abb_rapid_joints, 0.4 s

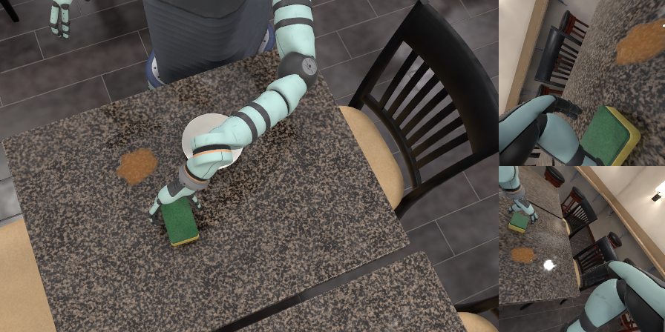R joints 141 64 -87 116 -121 98 -126, 506 -77 1032, 0 0 -100, 100 0 0, 81, tips 13 -10 103, 18 89 104, 3 90 105. L joints 78 48 -35 65 85 -73 -12, 753 247 819, 26 23 -94, -66 75 0, 81, tips 13 9 104, 18 -87 105, 3 -88 105. Torso joints 112. Camera 1023 454 1966, -35 -8 -93, -37 93 6
T_ROB_R: MoveAbsJ [140.8,63.8,-86.9,116.4,-120.6,98.2,-126.4], vmax, fine, tool0;
T_ROB_R: g_MoveTo 80.6;
T_ROB_R: Set_thumb [12.6,-10.3,103.3];
T_ROB_R: Set_index [17.8,89.0,104.3];
T_ROB_R: Set_middle [3.4,89.6,105.3];
T_ROB_L: MoveAbsJ [77.6,47.6,-34.7,64.7,84.5,-72.8,-11.7], vmax, fine, tool0;
T_ROB_L: g_MoveTo 80.6;
T_ROB_L: Set_thumb [12.8,8.8,103.6];
T_ROB_L: Set_index [17.8,-87.2,104.6];
T_ROB_L: Set_middle [3.4,-87.9,105.2];
Set_torso [112.1];

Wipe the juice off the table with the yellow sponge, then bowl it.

T_ROB_L: MoveAbsJ [75.7,45.3,-34.7,60.4,82.4,-68.2,-16.5], vmax, fine, tool0;
T_ROB_L: g_MoveTo 72.1;
T_ROB_L: Set_thumb [13.0,0.0,105.8];
T_ROB_L: Set_index [17.7,-81.4,106.4];
T_ROB_L: Set_middle [3.4,-85.2,105.2];
